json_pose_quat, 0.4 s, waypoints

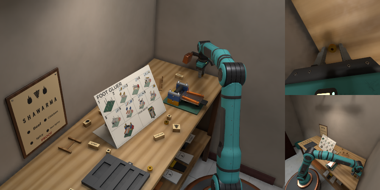R 500 -682 17, -1 -10 -100, 9 99 -10, 41. Base. Camera -43 1081 1110, 41 -70 -58, -86 -51 2
{"arm": {"position": [0.500, -0.682, 0.017], "rotation": [0.002, -0.044, -0.998, 0.049], "gripper": 0.041}, "base": [0.000, 0.000, 0.000]}

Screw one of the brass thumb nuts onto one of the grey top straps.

{"arm": {"position": [0.500, -0.682, 0.016], "gripper": 0.018}}
